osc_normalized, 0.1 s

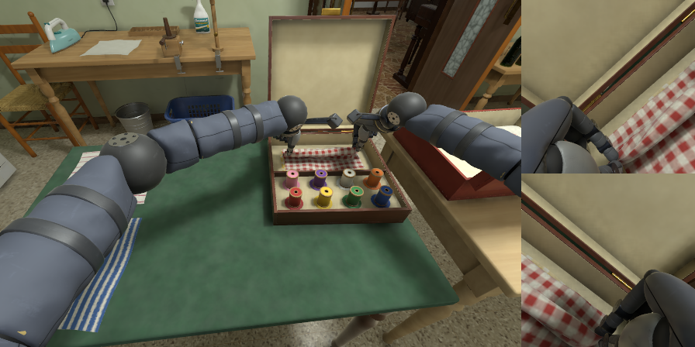R 714 -268 862, 5 0 -100, 99 10 5, 0, tips 9 42 124, 18 49 125, 6 45 63, -10 43 56, -22 42 51. L 690 -64 862, 4 0 -100, -100 6 -4, 0, tips 15 -39 123, 17 -53 124, 7 -45 63, -10 -43 56, -22 -42 51. Base. Head 2 45. Camera 132 3 1319, 71 2 -71, 3 -100 0

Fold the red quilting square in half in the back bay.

[-0.032, -0.001, -0.020, -0.002, 0.016, 0.001, 1.00, 0.000, 0.000, 0.000, 0.000, 0.000, 0.000, 0.000, 0.000, 0.000, 0.000, 0.000, 0.000, 0.000, 0.000, 0.000, -0.031, -0.002, -0.023, 0.000, 0.016, 0.000, 1.00, 0.000, 0.000, 0.000, 0.000, 0.000, 0.000, 0.000, 0.000, 0.000, 0.000, 0.000, 0.000, 0.000, 0.000, 0.000, 0.000, 0.000, 0.000, 0.000, 0.000]
